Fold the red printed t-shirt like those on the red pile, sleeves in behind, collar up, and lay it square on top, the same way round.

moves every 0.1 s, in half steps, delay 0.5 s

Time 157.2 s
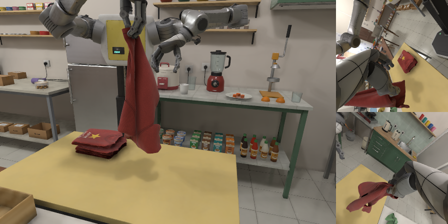C518 R477491414500600500596500473000t517542635i526553635m508554636r489551632e394479471 L501524472487591460595500469065t512490634i525408635m506409636r489408631e591462543

Rt504535483
Rt504535483
Rt504535483
Rt504535483
Rt504535483
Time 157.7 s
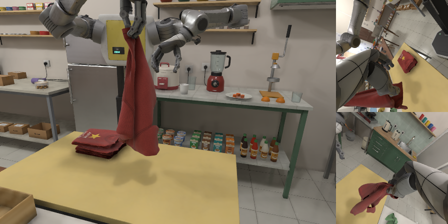C518 R476491414500600500596500473000t517542635i526553635m508554636r489551632e394479471 L501524472487591460595500469065t512490634i525408635m506409636r489408631e591462543

Rt504535483
Rt504535483
Rt504535483
Rt504535483
Rt504535483
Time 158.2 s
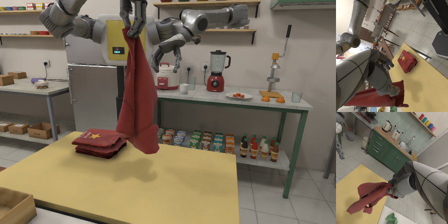C518 R476491414500600500596500473000t517542635i526553635m508554636r489551632e394479471 L501524472487591460595500469065t512490634i525408635m506409636r489408631e591462543

Rt504535483
Rt504535483
Rt504535483
Rt504535483
Rt504535483
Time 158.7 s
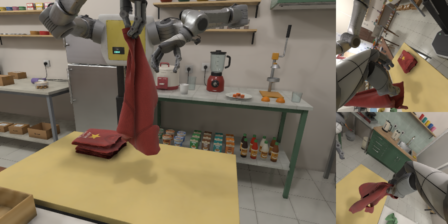C518 R476491414500600500596500473000t517542635i526553635m508554636r489551632e394479471 L501524472487591460595500469065t512490634i525408635m506409636r489408631e591462543

Rt504535483
Rt504535483
Rt504535483
Rt504535483
Rt504535483
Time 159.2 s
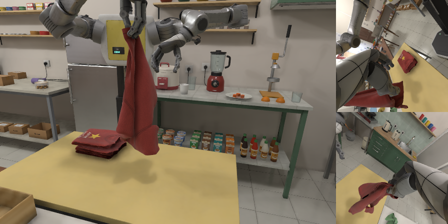C518 R476491414500600500596500473000t517542635i526553635m508554636r489551632e394479471 L501524472487591460595500469065t512490634i525408635m506409636r489408631e591462543

Rt504535483
Rt504535483
Rt504535483
Rt504535483
Rt504535483
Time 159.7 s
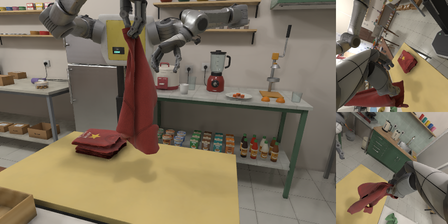C518 R476491414500600500596500473000t517542635i526553635m508554636r489551632e394479471 L501524472487591460595500469065t512490634i525408635m506409636r489408631e591462543

Rt504535483
Rt504535483 L497498502497500499500t500502500i500498500m500498500r500499500
Rt504535483 L495504496493498500500t499505500i500495500m500494500r500495500
Rt504535483 L493512493489496502500t499508500i500492500m500491500r500492500
Rt504535483 L490516488485494503500t499507500i500493500r500493500
R498498504t504535483 L487518484481494503500
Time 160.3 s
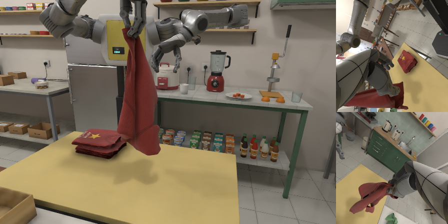C518 R476491414500600500596500473000t517542635i526553635m508554636r489551632e394479471 L501524472487591460595500469065t512490634i525408635m506409636r489408631e591462543

Rt504535483 L486522483479494504500
Rt504535483 L488524481477492505500
Rt504535483 L485526481474492505500
Rt504535483 L484528479473492506500
Rt504535483 L484528479473492506500
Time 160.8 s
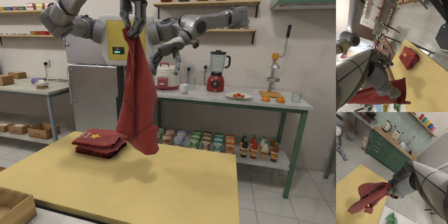C518 R476491414500600500596500473000t517542635i526553635m508554636r489551632e394479471 L500526469487587452596499472081t511497634i525400636m506400636r488400631e591463543

Rt504535483 L484528479474492505500
Rt504535483 L484528479474492505500
Rt504535483 L485526481475492506500
Rt504535483 L486524483475494506500
Rt504535483 L488524481477494505500
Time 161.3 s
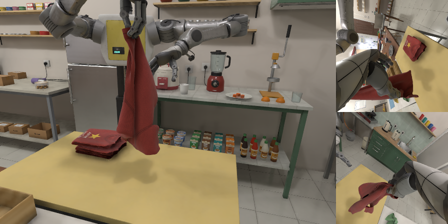C518 R477491414500600500596500473000t517542635i526553635m508554636r489551632e394479471 L497533462487574434598498480083t511499634i525399636m506399636r489399631e593473543

Rt504535483 L490520485481494503500
Rt504535483 L491516489485494503500
Rt504535483 L494508494491496501500
Rt504535483
Rt504535483
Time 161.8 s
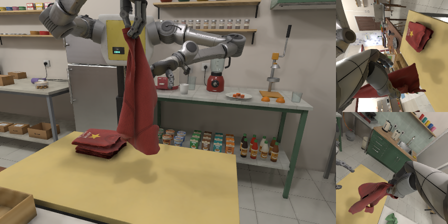C518 R477491414500600500596500473000t517542635i526553635m508554636r489551632e394479471 L493540456489558419599500486083t511498634i525399636m506399636r488399631e592497545

Rt504535483
Rt504535483
Rt504535483
Rt504535483
Rt504535483
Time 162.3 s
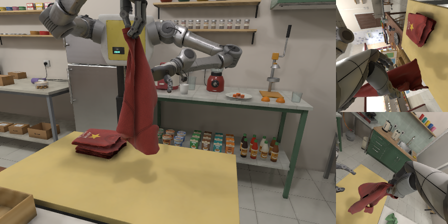C518 R477491414500600500596500473000t517542635i526553635m508554636r489551632e394479471 L492543453491550414599500489083t511498634i525399636m506399636r488399631e589511547

Rt504535483 L495492496497500499500
Rt504535483 L494484487496502500500
Rt504535483 L491478479494504502500
Rt504535483 L491474475491504501500
Rt504535483 L490474473491504501500
Rt504535483 L491476470489504502500
Rt504535483 L489482469489504502500
Rt504535483 L489488469490504499500
Rt504535483 L489492469491504501500
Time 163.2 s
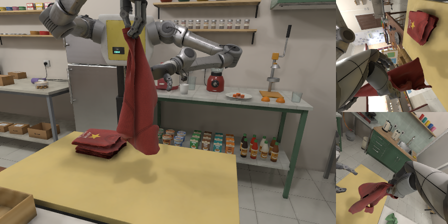C518 R477491414500600500596500473000t517542635i526553635m508554636r489551632e394479471 L491540450489548413599500488083t511498634i525399636m506399636r488399631e588511545

Rt504535483 L489494469494502502500
Rt504535483 L491496470496502500500
Rt504535483 L492496472494504499500
Rt504535483 L493498478496504500500
Rt504535483 L494498483496502500500
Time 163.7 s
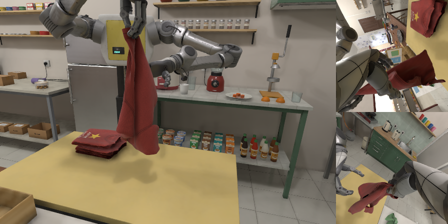C518 R477491414500600500596500473000t517542635i526553635m508554636r489551632e394479471 L489535441486540409599500484083t511498634i525399636m506399636r488399631e586511539

Rt504535483 L495498489
Rt504535483
Rt504535483
Rt504535483
Rt504535483 Lm500501500r500501500
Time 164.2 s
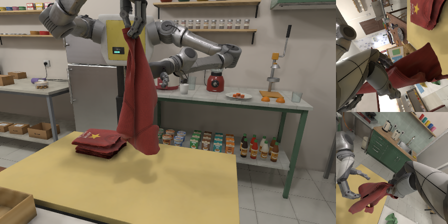C518 R477491414500600500596500473000t517542635i526553635m508554636r489551632e394479471 L487534433482535408598500481083t511498634i525399636m506399636r488399631e584511533

Rt504535483 L497498502t500497500i500504500m500504500r500505500
Rt504535483 L496500500
Rt504535483 L494500499t501497500i500504500m500505500r500505500
Rt504535483 L494498499t501497500i500504500m500505500r500505500
Rt504535483 L494498499t501497500i500504500m500505500r500505500
Rt504535483 L493500497t501497500i500505500m500505500r500505500
Rt504535483 Lt501496500i500505500m500505500r500505500
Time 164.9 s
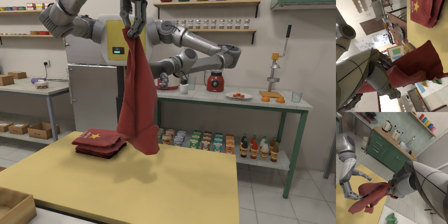C518 R477491414500600500596500473000t517542635i526553635m508554636r489551632e394479471 L487534431482534408598500481082t511498634i525400636m506401636r489401631e583511532

Rt504535483 L494500499t501496500i500505500m500505500r500505500
Rt504535483 Lt501496500i500505500m500505500r500505500
Rt504535483 Lt501496500i500505500m500506500r500505500
Rt504535483 Lt501496500i500505500m500506500r500505500
Rt504535483 Lt501495500i500505500m500506500r500505500
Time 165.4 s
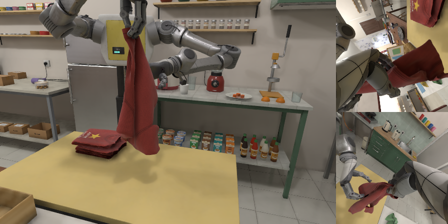C518 R477491414500600500596500473000t517542635i526553635m508554636r489551632e394479471 L486534430482534408598500481069t511493634i525407636m506408636r489409631e582512531

Rt504535483 Lt501495500i500505500m500506500r500505500
Rt504535483 Lt501495500i500505500m500506500r500505500
Rt504535483 Lt501495500i500505500m500506500r500505500
Rt504535483 Lt501495500i500505500m500506500r500505500
Rt504535483 Lt501495500i500505500m500506500r500505500
